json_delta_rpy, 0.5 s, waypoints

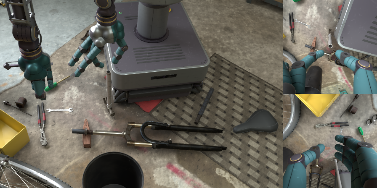R 385 -606 301, -2 1 -100, -100 -1 2, 36, tips 0 -34 232, 37 30 235, 0 31 235, -37 31 235. L 317 -294 380, 0 1 -100, -27 96 1, 40, tips 0 36 232, 37 -164 206, 0 -33 235, -37 -164 206. Camera 1372 -421 1402, -62 18 -76, 20 98 7

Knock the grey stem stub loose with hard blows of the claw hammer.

{"right": {"position": {"x": 0.0, "y": -0.1, "z": -0.2}, "rotation": {"roll": 0.0, "pitch": -0.1, "yaw": 0.1}, "thumb": {"thumb_x": 0.0, "thumb_y": -0.1, "thumb_z": -0.2}, "index": {"index_x": 0.0, "index_y": 0.3, "index_z": 0.1}, "middle": {"middle_x": 0.0, "middle_y": 0.6, "middle_z": 0.2}, "ring": {"ring_x": 0.0, "ring_y": 0.0, "ring_z": -0.1}}, "left": {"position": {"x": -0.1, "y": -1.8, "z": -26.2}, "rotation": {"roll": -0.7, "pitch": 0.0, "yaw": -0.1}, "thumb": {"thumb_x": 0.0, "thumb_y": 0.3, "thumb_z": -0.1}, "index": {"index_x": 0.0, "index_y": -0.5, "index_z": -0.3}, "middle": {"middle_x": 0.0, "middle_y": 0.0, "middle_z": -0.1}}}
